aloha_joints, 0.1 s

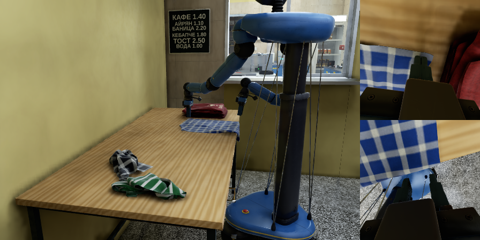R joints -34 -10 129 1 -111 0, 331 -45 879, 12 10 -99, 56 -83 -2, 35. L joints -6 46 41 0 -86 40, 676 158 831, 0 0 -100, 56 -83 0, 0. Torso joints 676. Base. Camera -1078 1521 1359, 78 -57 -25, -59 -81 -2
[-0.097, 0.796, 0.709, -0.001, -1.506, 0.694, 0.00, -0.585, -0.171, 2.254, 0.018, -1.931, 0.002, 0.38, 0.676, 0.000, 0.000, 0.000]

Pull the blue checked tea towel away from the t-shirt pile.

[-0.104, 0.794, 0.699, -0.010, -1.495, 0.702, 0.43, -0.585, -0.171, 2.254, 0.018, -1.931, 0.002, 0.38, 0.676, 0.000, 0.000, 0.000]
